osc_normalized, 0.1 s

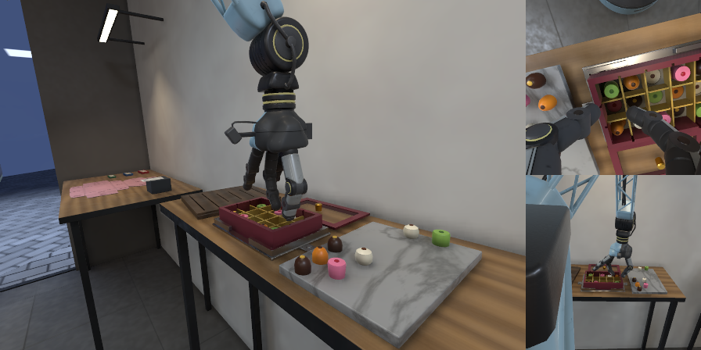R 572 -353 84, 1 3 -100, 38 92 3, 33, tips 0 -29 176, 30 125 157, 0 27 178, -30 124 158. Camera 220 -690 232, 66 73 -18, 73 -68 -6

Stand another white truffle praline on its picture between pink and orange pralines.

[0.008, -0.144, -0.001, 0.003, 0.001, -0.126, 0.56, 0.000, 0.000, 0.000, 0.000, 0.000, 0.000, 0.000, 0.000, 0.000, 0.000, 0.000, 0.000]
